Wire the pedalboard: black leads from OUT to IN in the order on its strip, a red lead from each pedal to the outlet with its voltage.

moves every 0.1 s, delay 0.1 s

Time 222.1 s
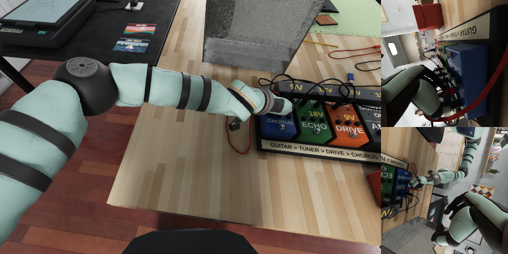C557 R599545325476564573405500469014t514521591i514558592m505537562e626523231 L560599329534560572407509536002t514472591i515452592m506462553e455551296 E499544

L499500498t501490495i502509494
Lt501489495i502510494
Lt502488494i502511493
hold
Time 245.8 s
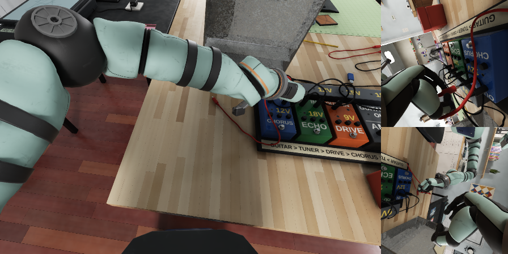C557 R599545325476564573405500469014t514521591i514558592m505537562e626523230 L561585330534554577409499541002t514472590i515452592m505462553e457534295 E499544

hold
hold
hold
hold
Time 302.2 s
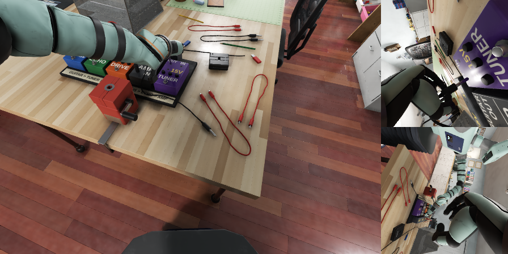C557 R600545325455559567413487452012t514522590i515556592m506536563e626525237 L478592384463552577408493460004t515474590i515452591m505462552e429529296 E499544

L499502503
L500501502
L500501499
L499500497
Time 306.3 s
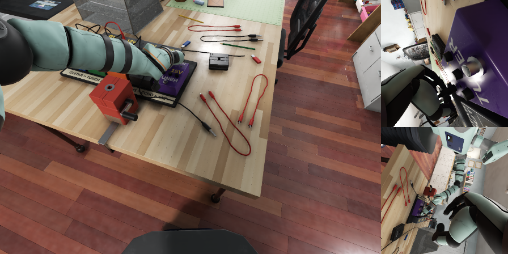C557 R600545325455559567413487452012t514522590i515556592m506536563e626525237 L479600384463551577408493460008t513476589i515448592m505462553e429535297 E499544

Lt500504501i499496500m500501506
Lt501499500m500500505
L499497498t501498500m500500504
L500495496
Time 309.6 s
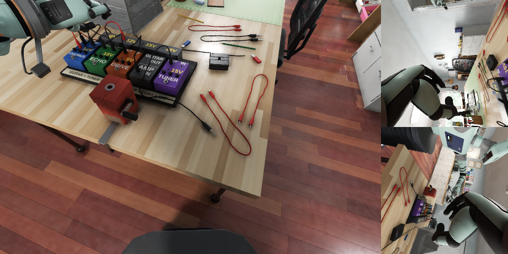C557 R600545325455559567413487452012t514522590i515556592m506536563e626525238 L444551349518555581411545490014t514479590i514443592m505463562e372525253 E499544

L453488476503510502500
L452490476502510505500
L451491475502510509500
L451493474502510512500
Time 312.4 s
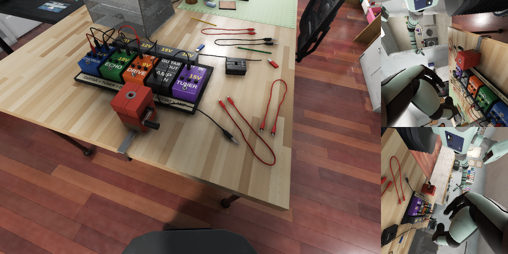C558 R599545325455559567413488452012t514522590i515556592m506536563e629525237 L390546322522565573404501528014t514479590i514443592m505463562e369523225 E499544

B511523500
L509493495
hold
hold
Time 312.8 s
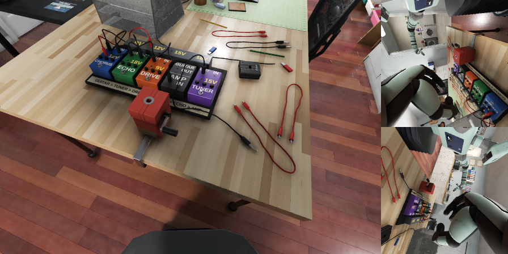C558 R601544324455559567413488452012t514522590i515556592m506536563e628525237 L391545321522564573404501528014t514479590i514443592m505463562e368523225 E499544

hold
hold
L496501501500500500500
hold
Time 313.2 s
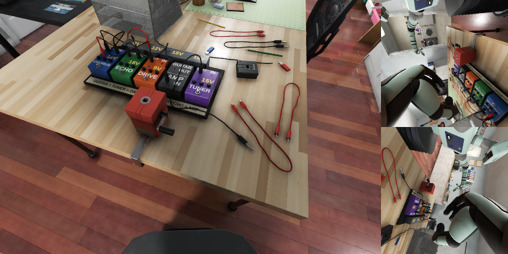C557 R600545325455559567413487452012t514522590i515556592m506536563e626525238 L390545322522564573404500528014t514479590i514443592m505463562e366523226 E499544

hold
hold
hold
R495501499498500499500t500499501i499501500
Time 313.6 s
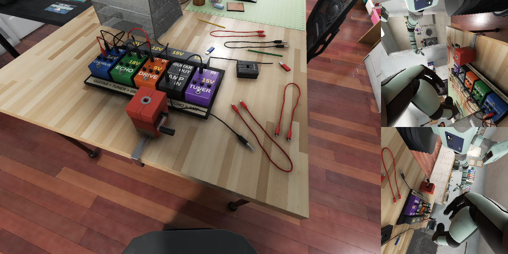C557 R600545325455559567413487452012t514522590i515556592m506536563e626525238 L390545322521564574404500528014t514479590i514443592m505463562e366523226 E499544

R490504499496499497500
R484509499493499494500t500499500i500501500
R477513499489498491500
R470518498485497489500
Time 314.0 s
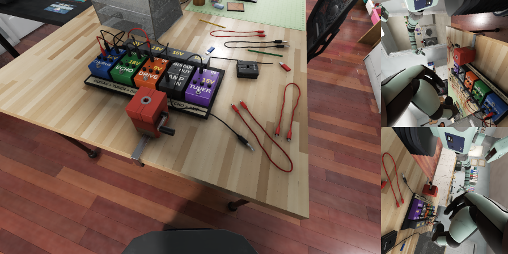C557 R595549325458567561413489452013t514521591i514557592m506536563e626525239 L390545322521564573404500528014t514479590i514443592m505463562e366523226 E499544

R465522499483498488500
R462523499482498487500
R462523499481497486500
R462523499482497487500
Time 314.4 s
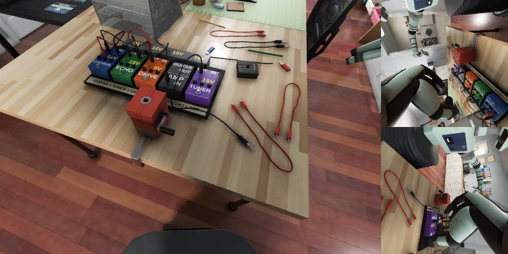C557 R578561324473590535413493451013t514521590i514557592m506536563e623528252 L390545322521564573404500528014t514479590i514443592m505463562e366523226 E499544

R462524498482497487500
R462524498482497487500
R462524499482497487500e473504543
R462525499482497487500
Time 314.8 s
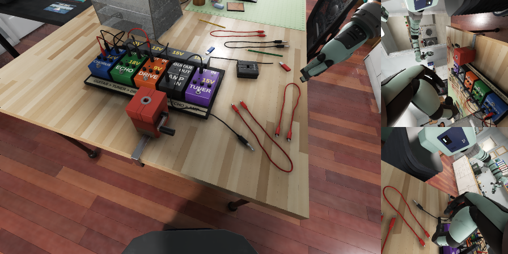C557 R563571323489599511414496449013t514521590i514557592m506536563e617530264 L390545321521564573404500528014t514479590i514443592m505463562e366523226 E499544

R462525499482497486500
R462525499482497487500
R462525499482498487500
R463526499483498487500
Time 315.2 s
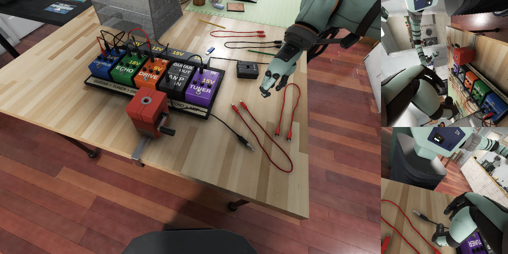C557 R547583323510598482416498445013t514521590i514557592m506536563e602534283 L390545321521564573404500528014t514479590i514443592m505463562e366523226 E499544

R464526499483497488500
R469526498485497489500
R474527498489498491500
R483524499493499494500
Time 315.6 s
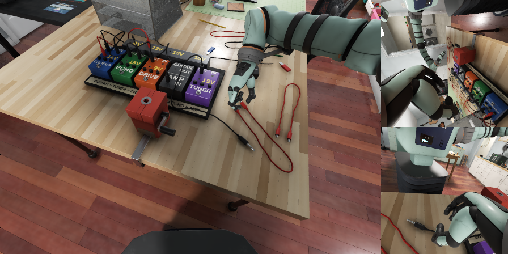C557 R533595322528587460418500442013t514521590i514557592m506536563e580541296 L390545321521564573404500528014t514479590i514443592m505463562e367523226 E499544

R491520498495499497500
R496514498
R500508499
R501503499501500500500
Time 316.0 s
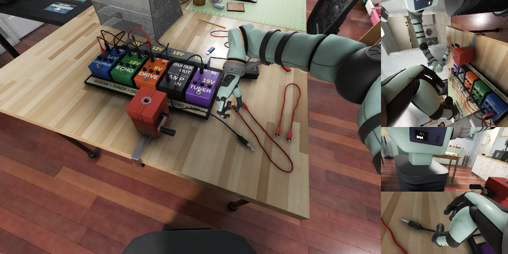C557 R528603322532583454419499442013t514521590i514557592m506537563e570547299 L390545321521564573404500528014t514479590i514443592m505463562e367523226 E499544

hold
R501499498
hold
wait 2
R502498498
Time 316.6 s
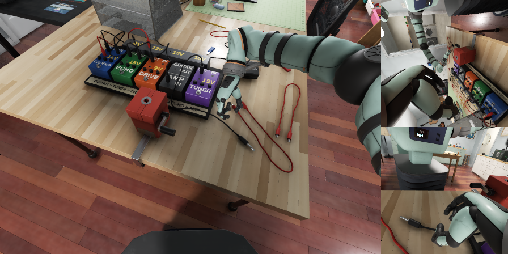C557 R529604322533583455419500441013t514521590i514557592m506536563e570548299 L390545321521564573404500528014t514479590i514443592m505463562e366523226 E499544

hold
R502499498
hold
hold
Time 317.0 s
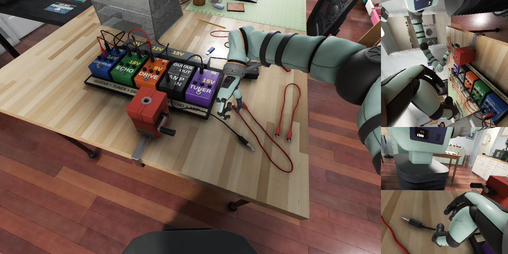C557 R529604322533583455419500441013t514521590i514557592m506536563e570548299 L390545321521564573404500528014t514479590i514443592m505463562e366523226 E499544

hold
R503501496
R505504492
R509509486500499500500
R513514482
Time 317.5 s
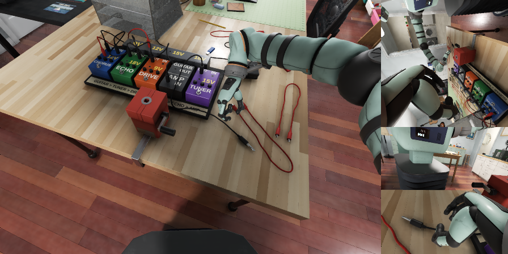C557 R530606320533583455419500441013t514521590i514557592m506537563e572549299 L390545321521564573404500528014t514479590i514443592m505463562e367523226 E499544

R515516481500499500500
R514516481
R511516484500499500500
R508514488
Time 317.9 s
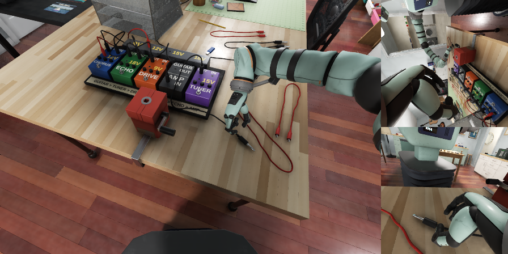C557 R535613313534583455420500440013t514521590i514557592m506537563e581552296 L390545321521564574404500528014t514479590i514443592m505463562e366523226 E499544

R505512493
R503510496
R502507497
R501504498
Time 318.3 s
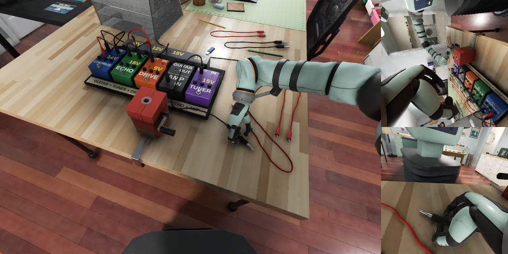C557 R538619309534583455420500440013t514521590i514557592m506536563e583555295 L390545321521564573404500528014t514479590i514443592m505463562e366523226 E499544

hold
R501500499
Rt500502500i500497500
Rt501505500i501495500
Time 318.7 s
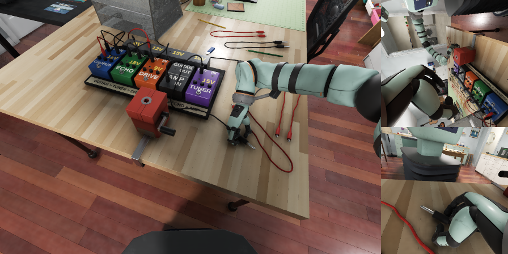C557 R538620309534583455420500440013t514521590i514557592m506536562e583555295 L390545321521564573404500528014t514479590i514443592m505463562e366523226 E499544

Ri501495500
Ri501495500
Rt500502500i500495500
Ri500495500
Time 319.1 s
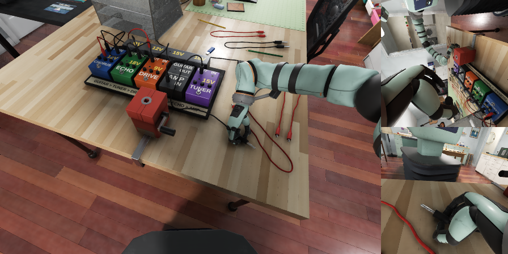C557 R538620309534583455420500440006t515525590i515552592m506536562e583556295 L390545321521564573404500528014t514479590i514443592m505463562e366523226 E499544

Rt500502500i500500499
Rt500503498i501495497m500500499
Rt501509495i502490494m500500497
Rt502513493i503486492
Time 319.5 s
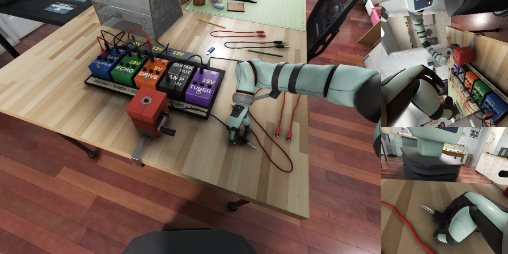C557 R538620309534583455420500440004t514527590i515550591m506537562e583556295 L390545321521564573404500528014t514479590i514443592m505463562e366523226 E499544

R501498499t501509496i502491495m500500497
R501496499t501509496i502491496m500500497
R501492499t501506498i501494498
R501484498m500500497
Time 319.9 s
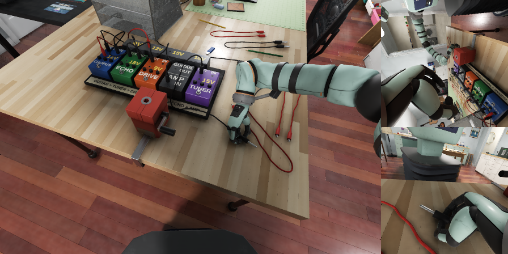C557 R538620309534583455420500440002t514528589i517548591m506537558e583555295 L390545321521564573404500528014t514479590i514443592m505463562e366523226 E499544

R501476499
R500466499m500500498
R500457499m500500498
R501453498i501492496
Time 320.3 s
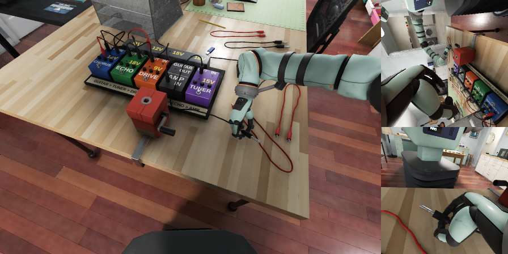C557 R538610309534583456420501440002t515527590i515548592m506537555e585549294 L390545321521564573404500528014t514479590i514443592m505463562e366523226 E499544

R501453498t501508496i502491495m500501498
R501454499t501510495i502490494
R501457499t501511494i502489493
R501467499t502512494i502487492
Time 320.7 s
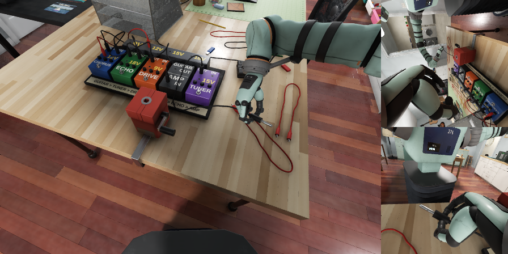C557 R538588310534583456420501440002t515528590i516548591m506538553e588536292 L390545321521564573404500528014t514479590i514443592m505463562e366523226 E499544

R501478499t502514493i502486491
R501489498t502513494
Rt502509496i501490494
Rt502505498i500494497
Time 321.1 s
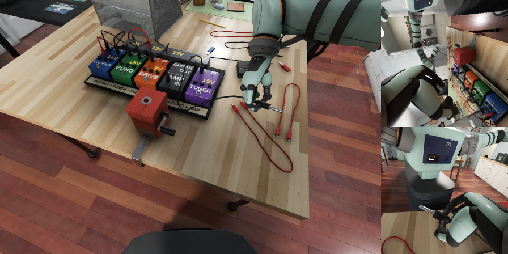C557 R538580309534583456420500440002t514528589i517547591m506538553e588533292 L390545321521564573404500528014t514479590i514443592m505463562e366523226 E499544

hold
hold
hold
R498495502502500501500
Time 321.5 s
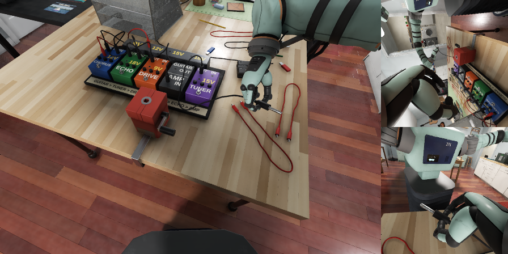C557 R538580309534583455420500440003t515527590i515548592m506538553e588533292 L390545321521564573404500528014t514479590i514443592m505463562e366523226 E499544

R494491506504501502500
R489486512508503503500
R484481518512504505500
R479476523516504506500
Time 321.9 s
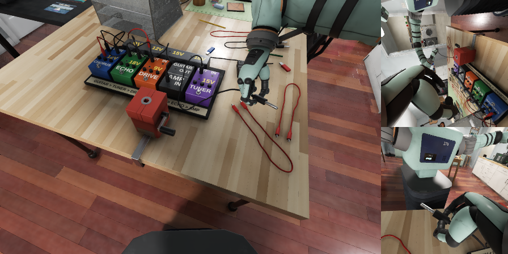C557 R535577313531586460419502441003t515527590i515548591m506538553e587531292 L390545321521564573404500528014t514479590i514443592m505463562e366523226 E499544

R475474527519505506500t500507498
R473474530520506507500t501509497i502492496
R472476531521506508500t501510496i502491495
R471479532522506508500t501512495i502489494
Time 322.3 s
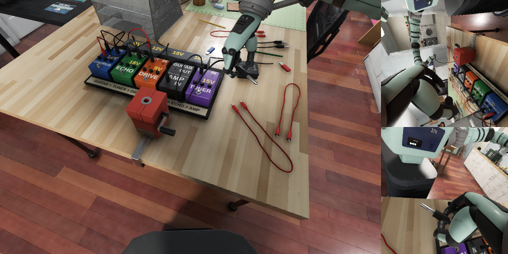C557 R523567326520596483414509449003t515527590i516548592m506538553e581527293 L390545321521564574404500528014t514479590i514443592m505463562e366523226 E499544

R470483533522507508500t501513494i501487492
R469487533523507509500t502514493i502486491
R469490534524507509500
R469494534523507509500
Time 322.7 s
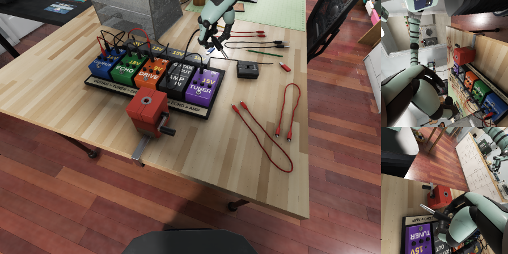C557 R509560342509599514409513462002t514528590i516547592m506538553e575525295 L390545321521564573404500528014t514479590i514443592m505463562e366523226 E499544

R469498534523507508500
R469503534524506508500
R469507534524506509500
R469511534524507509500
